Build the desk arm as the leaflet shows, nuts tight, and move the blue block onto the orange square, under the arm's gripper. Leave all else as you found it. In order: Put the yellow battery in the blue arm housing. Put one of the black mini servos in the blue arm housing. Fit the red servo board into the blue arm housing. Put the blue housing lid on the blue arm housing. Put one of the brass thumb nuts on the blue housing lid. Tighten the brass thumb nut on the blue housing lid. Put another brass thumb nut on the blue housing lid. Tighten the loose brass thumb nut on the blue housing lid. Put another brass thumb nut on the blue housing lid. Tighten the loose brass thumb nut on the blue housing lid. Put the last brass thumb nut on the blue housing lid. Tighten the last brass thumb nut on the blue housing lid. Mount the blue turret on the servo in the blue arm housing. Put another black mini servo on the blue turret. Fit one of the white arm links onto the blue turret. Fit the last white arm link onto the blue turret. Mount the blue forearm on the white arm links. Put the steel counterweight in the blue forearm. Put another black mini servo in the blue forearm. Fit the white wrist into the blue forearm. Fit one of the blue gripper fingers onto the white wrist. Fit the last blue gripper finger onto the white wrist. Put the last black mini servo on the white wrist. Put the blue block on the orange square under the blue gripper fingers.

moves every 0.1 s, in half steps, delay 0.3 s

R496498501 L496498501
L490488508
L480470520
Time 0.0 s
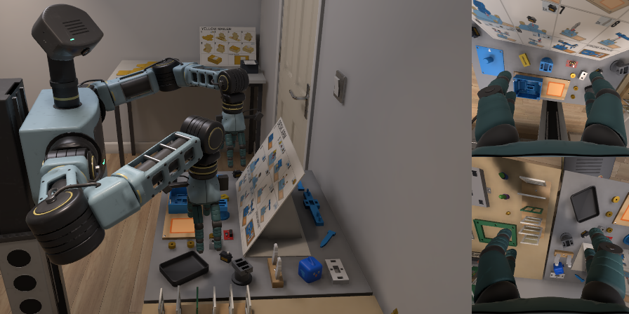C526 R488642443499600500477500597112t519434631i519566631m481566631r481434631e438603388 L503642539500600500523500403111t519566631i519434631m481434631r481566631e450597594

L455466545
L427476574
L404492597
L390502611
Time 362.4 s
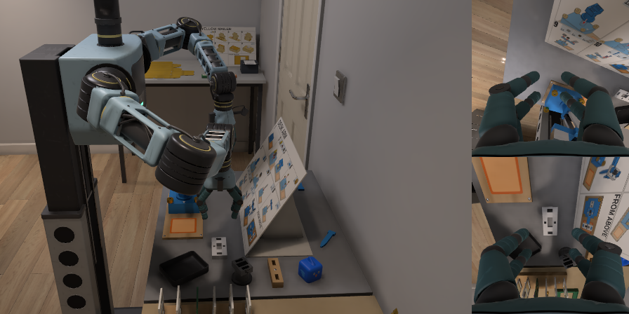C526 R495672497499600500600501505063t519460631i519540631m481539631r481460631e481597426 L495655584500600500541500409031t518524631i519476631m481476631r481524631e460573646

hold
hold
hold
R498500500
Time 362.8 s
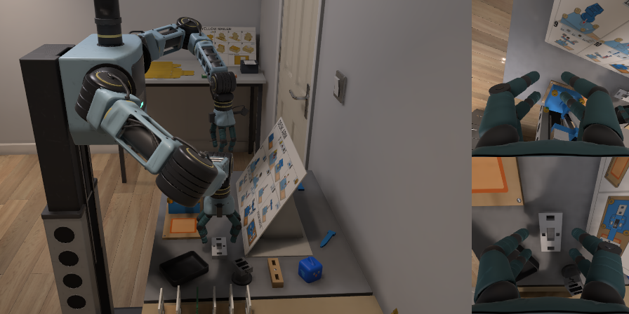C526 R494687497500600500600500506063t519460631i519540631m481539631r481460631e481603428 L495655584500600500541500409031t518524631i519476631m481476631r481524631e460573646

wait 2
R498518500t500505500i500495500m500495500r500505500
R500534502
R500544500t500505500m500495500r500505500
R500542500t500505500i500495500m500495500r500505500
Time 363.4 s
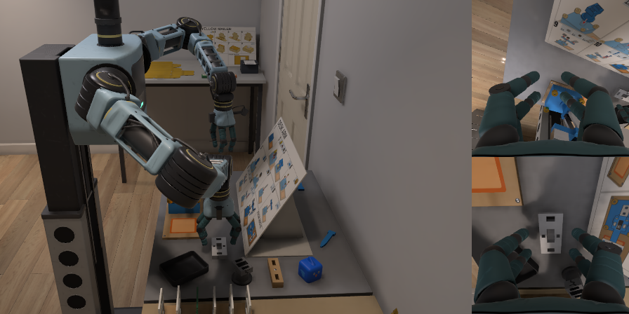C526 R494688497500600500600500506063t519461631i519540631m481539631r481460631e481603428 L495655584500600500541500409031t518524631i519476631m481476631r481524631e460573646

R498528498t500505500i500495500m500495500r500505500
Rt500505500i500495500m500495500r500505500
Rt500505500i500495500m500495500r500505500
R498502500t500505500i500495500m500495500r500505500
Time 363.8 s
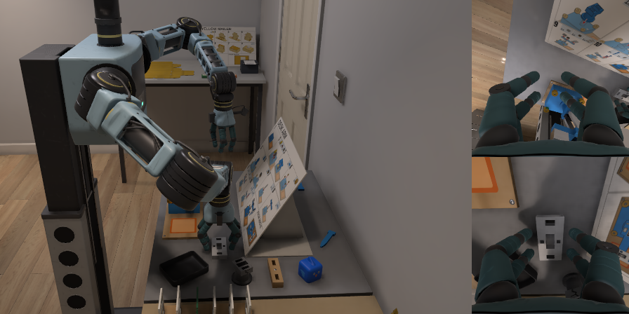C526 R494694497500600500600500506050t519467631i519534631m481533631r481466631e481606430 L495655584500600500541500409031t518524631i519476631m481476631r481524631e460573646

Rt500505500i500494500m500495500r500505500
R498500500t500501500i500494500m500495500r500505500
Rt500504499i500494499m500494499r500506499
Rt500513496i500481494m500482494r500519494
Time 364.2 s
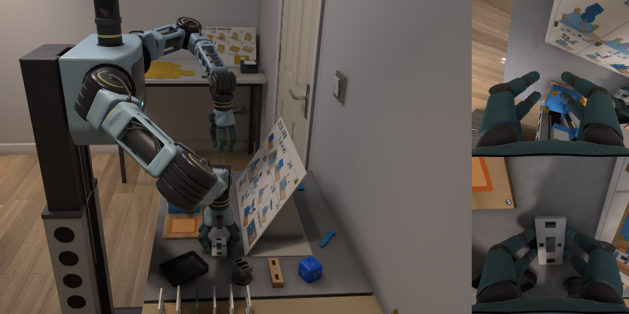C526 R494695497500600500600500506040t519473631i519529631m481528631r481472631e481606430 L495655584500600500541500409031t518524631i519476631m481476631r481524631e460573646

Rt500521492i500470488m500470488r500530488
Rt500523492i500467486m500467486r500533486
hold
Rt500521493
Rr500531487
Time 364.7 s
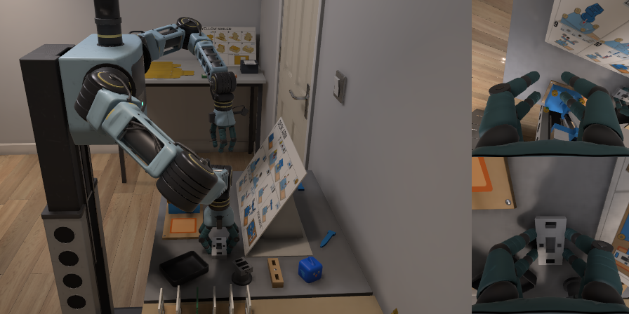C526 R494695497500600500600500506036t519475630i519527631m481526631r481474631e481606430 L495655584500600500541500409031t518524631i519476631m481476631r481524631e460573646

hold
R498492500
R498462500500510500500
R498422500500524498500
R498382500500546496500
R498356500498568494500
R496342502498582494500e501448478
R492338505496590494500e511448489
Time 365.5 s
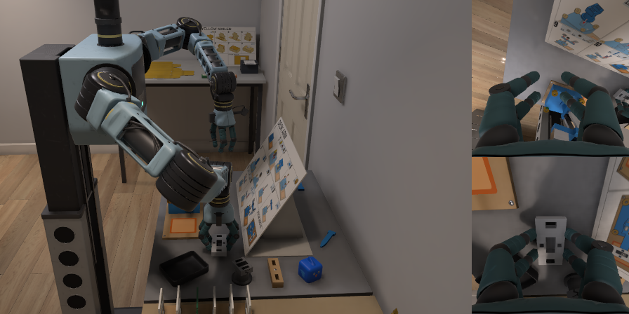C526 R494689497501600500600499499035t519475630i519527631m481526631r481474631e480603427 L495655584500600500541500409031t518524631i519476631m481476631r481524631e460573646

R476342523496594494500
R455354541494594496500
R429380568494596496500
R410406588494594496500e578494617
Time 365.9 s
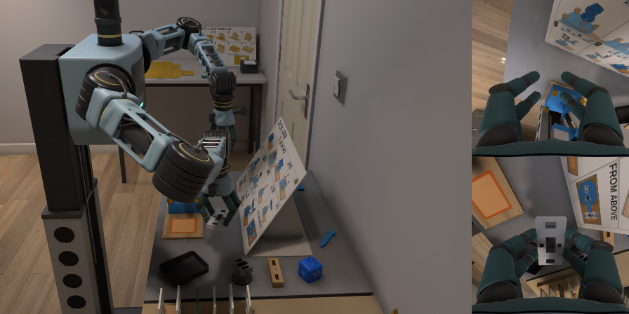C526 R494665498504600499591496458035t519475630i519527631m481526631r481474631e481595424 L495655583500600500541500409031t518524631i519476631m481476631r481524631e460573646

R397428605492594497500e588478650
R391448609492594497500e581462672
R397482601492590497500e559476666
R410512584492582499500
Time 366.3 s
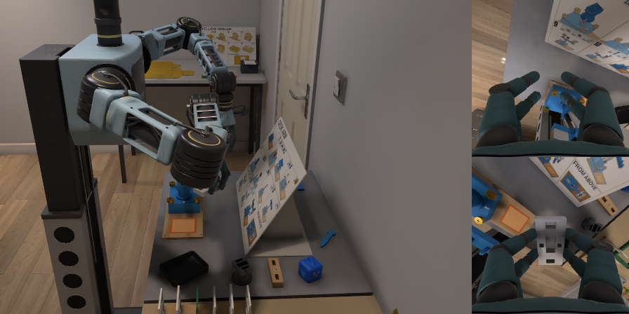C526 R484646508505600494559492420035t519475630i519527631m481526631r481474631e491593439 L495655583500600500541500409031t518524631i519476631m481476631r481524631e460573646

R438524556496558500500
hold
hold
hold
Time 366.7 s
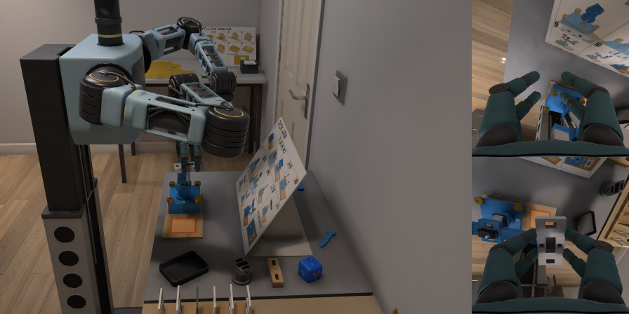C526 R469643523502599488516487402035t519475630i519527631m481526631r481474631e499591462 L495655584500600500541500409031t518524631i519476631m481476631r481524631e460573646

hold
hold
hold
R498502500
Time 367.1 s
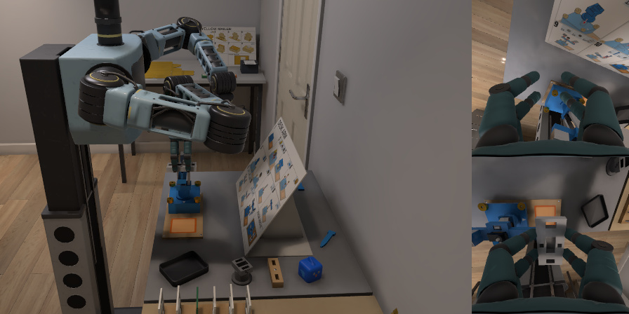C526 R467645526501599487507487401035t519475630i519527631m481526631r481474631e499592464 L495655584500600500541500409031t518524631i519476631m481476631r481524631e460573646

R498506500
R498510500
R498514498500498500500
R498514496502498500500
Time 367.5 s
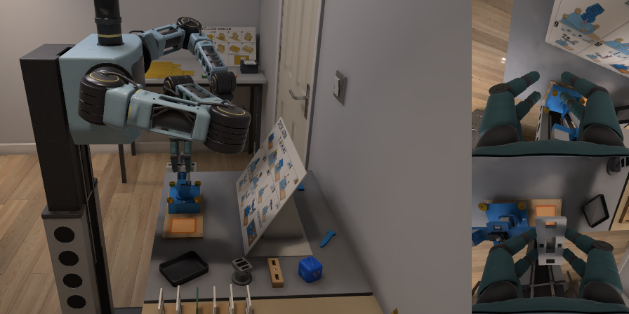C526 R467645526501599487507487401035t519475630i519527631m481526631r481474631e499592464 L495655584500600500541500409031t518524631i519476631m481476631r481524631e460573646

R498514494506498500500
R499514492510500501500
R497514490512500501500
R499514490512500501500
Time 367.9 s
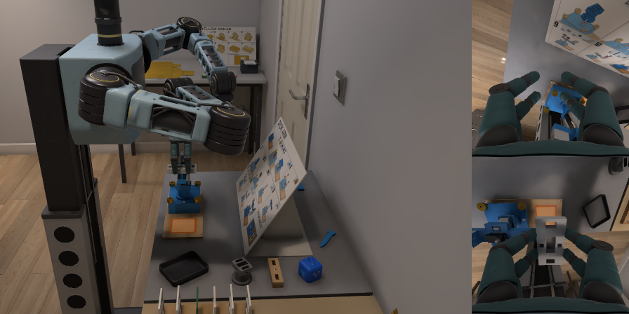C526 R467647526501599488508488401035t519475630i519527631m481526631r481474631e499593464 L495655584500600500541500409031t518524631i519476631m481476631r481524631e460573646

R497514490512500501500
R499514492512500501500
R499514490512500501500
R499514492512500501500
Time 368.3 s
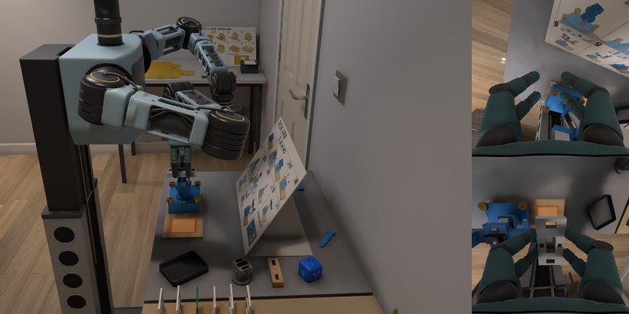C526 R467649525500600494508494401035t519475630i519527631m481526631r481474631e498595459 L495655584500600500541500409031t518524631i519476631m481476631r481524631e460573646

R499514492510500501500
R499514492510500501500
R498516494508500501500
R498516494508500501500
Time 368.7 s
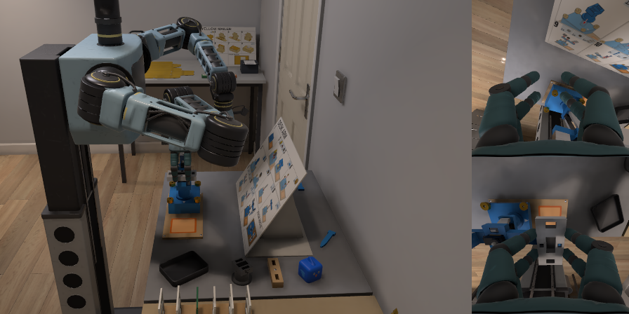C526 R467652524500600500508500400035t519475630i519527631m481526631r481474631e496596453 L495655584500600500541500409031t518524631i519476631m481476631r481524631e460573646

R498516496506500500500
R498514496506500500500
R498512496
R496508498504500500500
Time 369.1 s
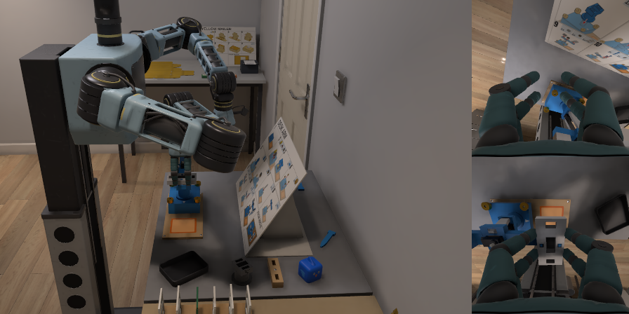C526 R467654523500600504508504400035t519475630i519527631m481526631r481474631e495597450 L495655584500600500541500409031t518524631i519476631m481476631r481524631e460573646

hold
hold
hold
Rt500514496i500476492m500476492r500523493
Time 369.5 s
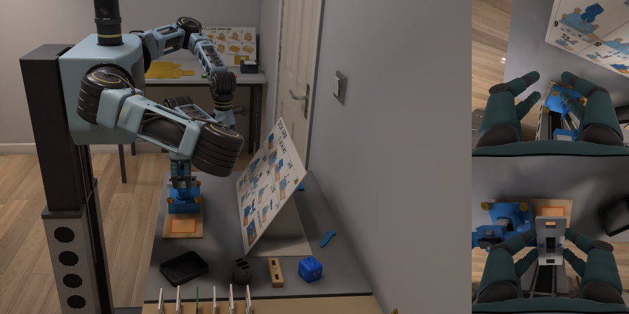C526 R467656523499600506508507401035t519475630i519527631m481526631r481474631e494598448 L495655584500600500541500409031t518524631i519476631m481476631r481524631e460573646

Rt500504499i500493498m500493498r500507498
Rt500499500i500501500m500501500r500499500
Rt500497500i500503500m500503500r500497500
Rt500495500i500505500m500505500r500495500
Rt500490500i500508500m500509500r500490500
Rr500492500
Rt500493501i500504500m500504500r500493500
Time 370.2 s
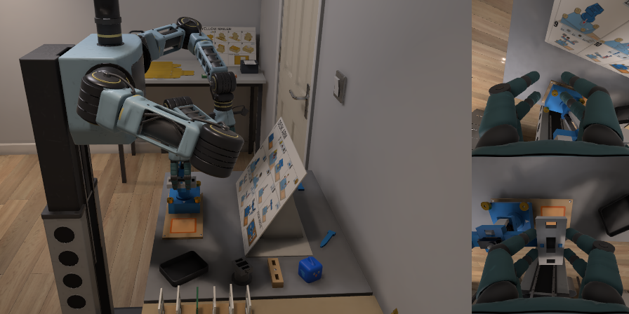C526 R467656523499600507508507401040t519473631i519529631m481529631r481472631e494598448 L495655584500600500541500409031t518524631i519476631m481476631r481524631e460573646

Rr500495500
hold
Rt500499500
Rt500501500i500497500m500497500r500502500
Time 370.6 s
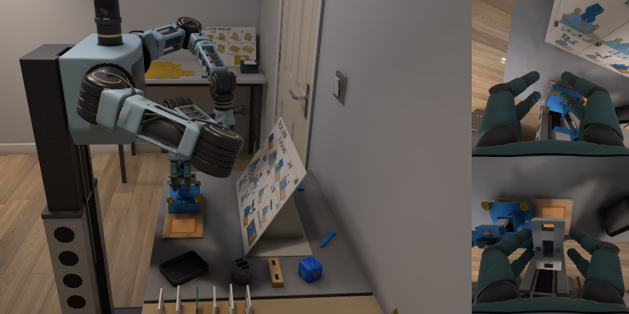C526 R467656523499600507508507401057t519463631i519536631m481536631r481463631e494598448 L495655584500600500541500409031t518524631i519476631m481476631r481524631e460573646

Rt500507499i500490499m500490499r500511499
Rt500512498i500482497m500482497r500519498
Rt500513498i500483497m500483497r500519497
Rt500505500i500494499m500494499r500508499
Ri500497500m500497500r500504500
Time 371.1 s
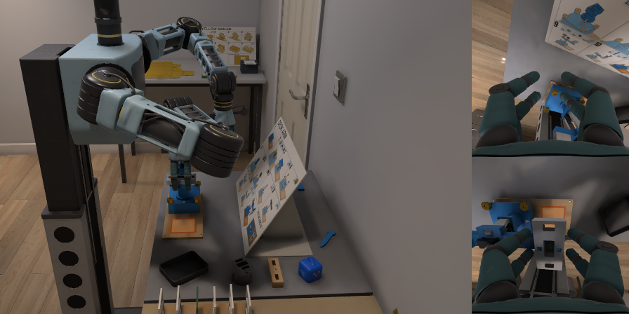C526 R467656523499600507508507401044t519468631i519528631m481528630r481470630e494598448 L495655584500600500541500409031t518524631i519476631m481476631r481524631e460573646

Rt500499500i500501500m500501500r500500501
R498498498t500500499i500499500m500499500r500501500
R500496498t500499500i500501500m500501500r500499500
R500494498t500497500i500502500m500502500r500497500
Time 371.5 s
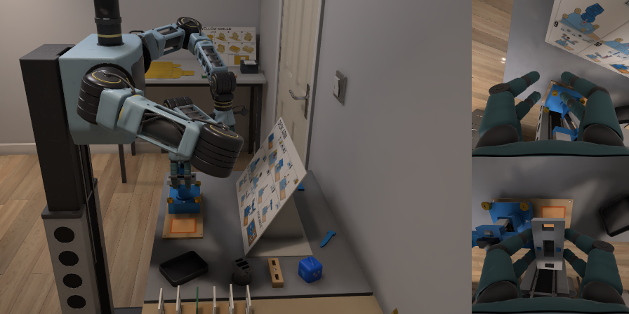C526 R467656523499600507508507401039t519471631i519526631m481527630r481471631e494598448 L495655584500600500541500409031t518524631i519476631m481476631r481524631e460573646

R498494500t500495500i500506500m500506500r500495500
R498494500t500490500i500512500m500512500r500488500
Rr500489500
Rt500495500i500508500r500493500
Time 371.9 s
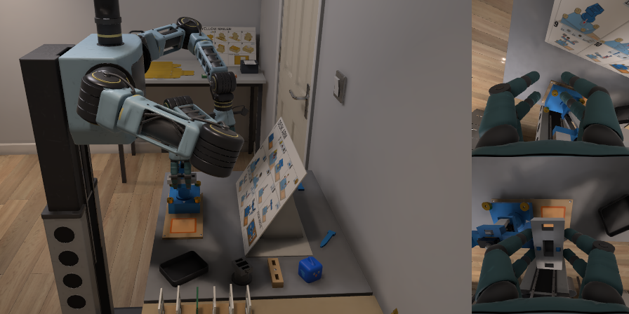C526 R467656523499600507508507401045t519468630i519529631m481529630r481469631e494598448 L495655584500600500541500409031t518524631i519476631m481476631r481524631e460573646

R498500498r500498500
hold
hold
hold
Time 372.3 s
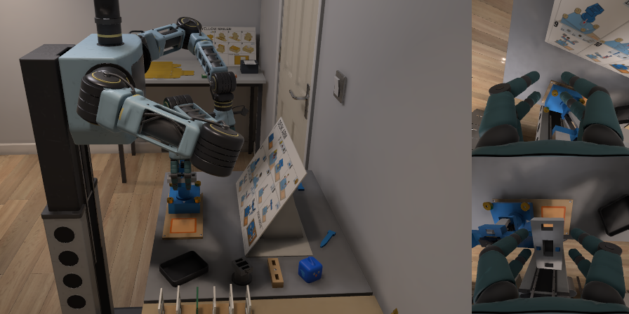C526 R467655523499600507508507401063t519460630i519539631m481539630r481459631e494597448 L495655584500600500541500409031t518524631i519476631m481476631r481524631e460573646

R498494498 L498494498t500499500i500501500m500501500r500499500
R506470494 L494472498t500497499i500505499m500505499r500495499
R517442485498500500500 L490442497t500488497i500517495m500517495r500482495
R545436461 L478412499t500495499i500507498m500507498r500493498
R573446433496500500500 L466390496t500488496i500518493m500518493r500482493
R593462400 L458386495t500505502i500493503m500493503r500507503
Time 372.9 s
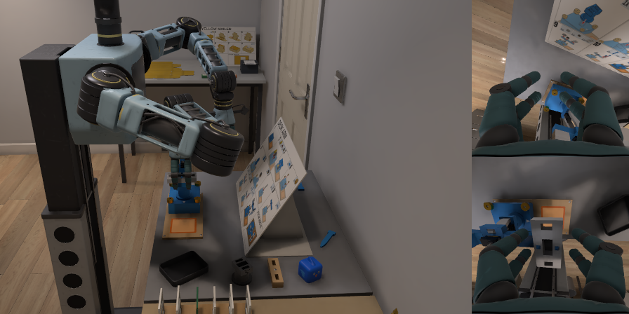C526 R467653523499600507508507401063t519460630i519539631m481539630r481459631e494597448 L495653584500600500541500409026t518522631i519479630m481479630r481521631e460572646

R599474372496500500500 L458394495r500509503
R594480350494500498500 L468426496
R583482333 L482458497
R566484324494500498500
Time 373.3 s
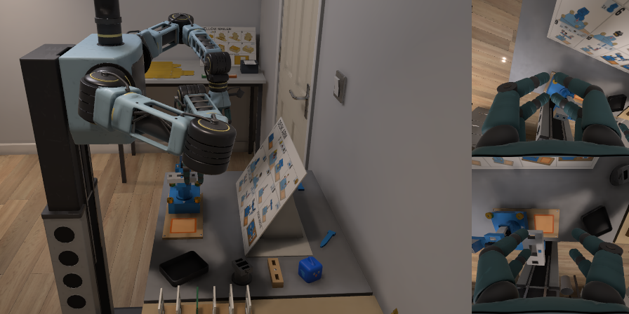C526 R480645510499600506508506400063t519460630i519539631m481539630r481459631e487589431 L490635583501600499541499409015t518517630i519486629m481485629r481514630e452568649

R548482319494500500500
R526484319494500500500
R507482326492500499500
R490484343
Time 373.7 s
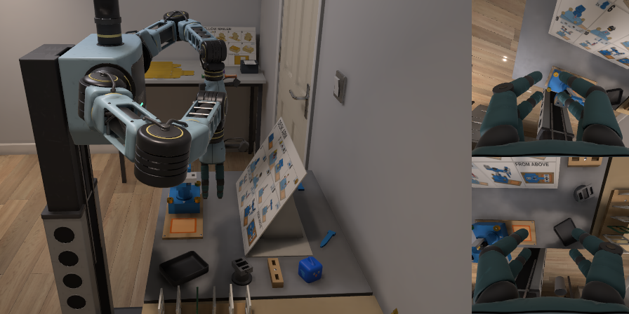C526 R492642484500600504508504400063t519460630i519539631m481539630r481460631e466583410 L488630583500600500541500409024t518520631i519480631m481480631r481520631e451567650

R481486368
R480490410494502500500
L498500502
R493498482496500500500
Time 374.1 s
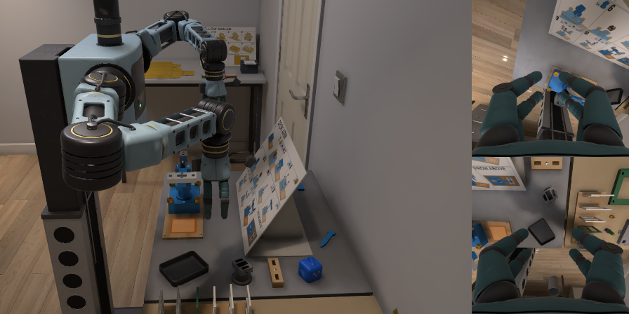C526 R493639459500600502508502400063t519460630i519539631m481539630r481460631e441579402 L487630583500600500541500409024t518520631i519480631m481480631r481520631e451567650

hold
hold
hold
hold
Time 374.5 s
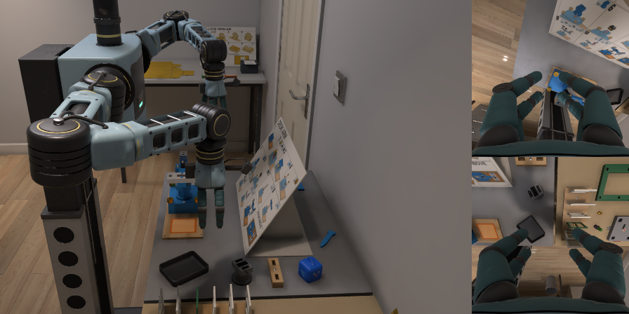C526 R491639453500600500508500400063t519460630i519539631m481539630r481460631e435578401 L487630583500600500541500409024t518520631i519480631m481480631r481520631e451567650

hold
hold
hold
hold
B503500500
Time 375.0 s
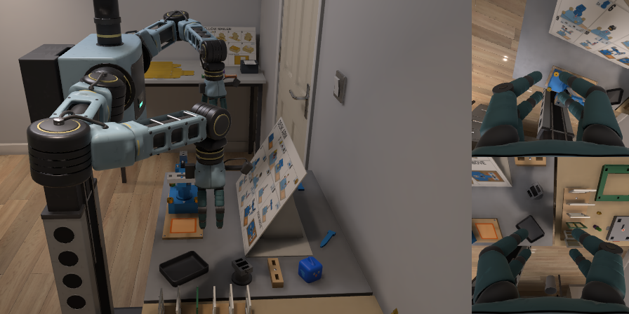C526 R491639453500600500508500400063t519460630i519539631m481539630r481460631e435578401 L487630583500600500541500409024t518520631i519480631m481480631r481520631e451567650

B512500500
B525500500
B537500500
R510502503 B546500500
B552500500
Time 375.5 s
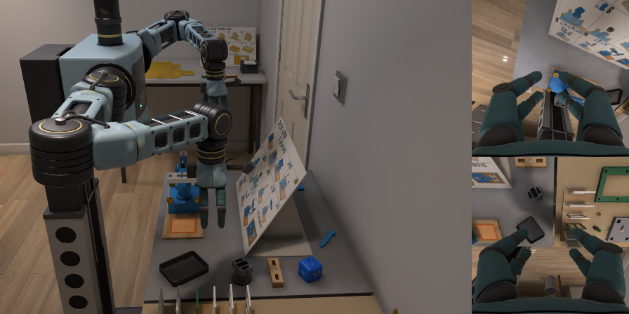C526 R493638453501600500508500400063t519460630i519539631m481539630r481460631e437578401 L489630583501600500541500409024t518520631i519480631m481480631r481520631e453567650

B553500500
B550500500
B544500500
B535500500
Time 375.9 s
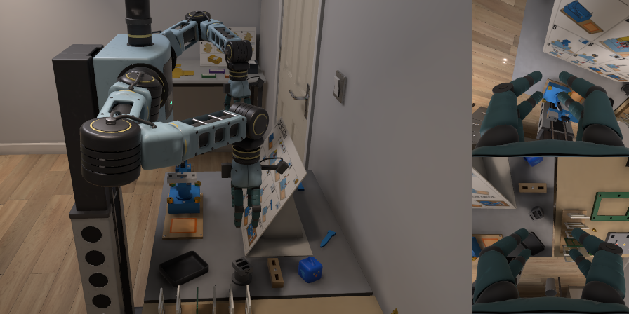C526 R516639455500600500508500400063t519460630i519539631m481539630r481460631e460578403 L513630585500600500541500409024t518520631i519480631m481480631r481520631e476567651

B523500500
hold
R492498499
hold
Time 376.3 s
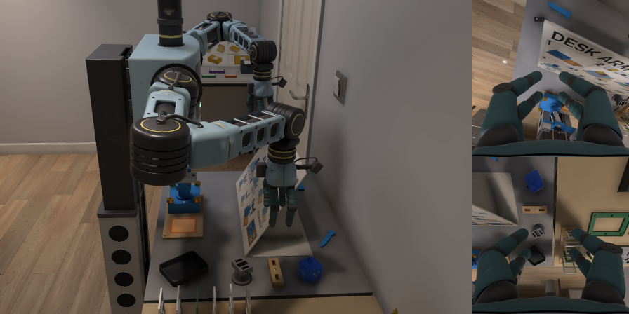C526 R531639456500600500508500400063t519460630i519539631m481539630r481460631e474578404 L528630586500600500541500409024t518520631i519480631m481480631r481520631e490567652

hold
hold
hold
hold
